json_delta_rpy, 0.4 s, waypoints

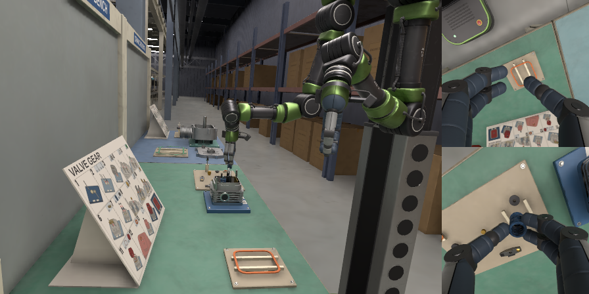R 473 -256 127, 0 -1 -100, 39 92 0, 14, tips 0 -15 146, 12 16 147, -12 16 147. L 359 381 320, 0 0 -100, 50 87 0, 20, tips 0 19 145, 12 -18 146, -12 -18 147. Base. Camera 698 1004 437, -14 -97 -19, -99 13 6

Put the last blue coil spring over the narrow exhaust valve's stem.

{"right": {"position": {"x": 54.3, "y": 152.1, "z": 55.8}, "rotation": {"roll": 0.5, "pitch": -0.7, "yaw": 15.8}, "grip": 0.00, "thumb": {"thumb_x": 0.0, "thumb_y": 4.4, "thumb_z": -1.3}, "index": {"index_x": 0.0, "index_y": -3.3, "index_z": -1.0}, "middle": {"middle_x": 0.0, "middle_y": -4.6, "middle_z": -1.4}}, "left": {"position": {"x": 0.2, "y": 0.2, "z": -0.1}, "thumb": {"thumb_x": 0.0, "thumb_y": -0.3, "thumb_z": 0.1}, "index": {"index_x": 0.0, "index_y": 0.4, "index_z": 0.1}, "middle": {"middle_x": 0.0, "middle_y": 0.1, "middle_z": 0.1}}, "base": {"forward": 0.1, "left": 0.0, "turn_left": 0.0}}
